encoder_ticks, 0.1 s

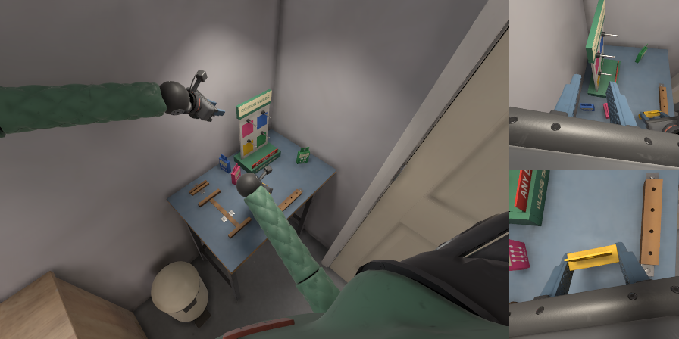R joints -1 6 -9 107 -24 -87 60, 664 -292 866, 35 -44 -83, -79 -61 -2, 57. L joints 90 23 -106 100 50 -29 28, 827 -177 1208, 44 -65 -61, -89 -37 -25, 36. Torso joints 938. Base. Head -23 49. Camera 136 -29 1694, 60 -25 -76, -39 -92 0
2037,2113,1943,3266,1771,1056,2734,57,3074,2307,841,3183,2619,1717,2368,36,938,0,0,2048,1790,2607

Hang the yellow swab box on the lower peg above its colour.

2048,2147,1943,3272,1845,1090,2660,55,3074,2306,841,3182,2619,1717,2368,36,938,0,0,2048,1789,2607
